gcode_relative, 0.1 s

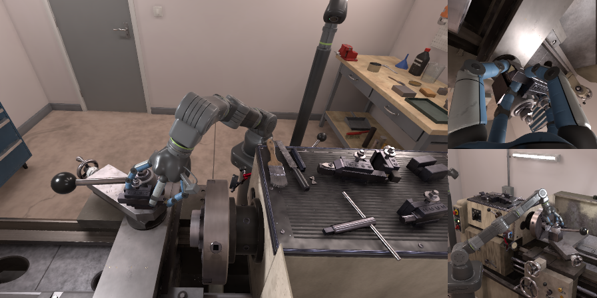R 690 148 154, 43 -19 -88, 53 -74 42, 93, tips 0 -41 146, 20 -3 146, -1 67 147, -10 -3 147. Camera 865 540 633, -58 -53 -62, -70 71 5

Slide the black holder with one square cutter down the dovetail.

G91 G1 X0.3 Y1.1 Z-4.6 A0.3 B0.6 C-0.4 S78.0
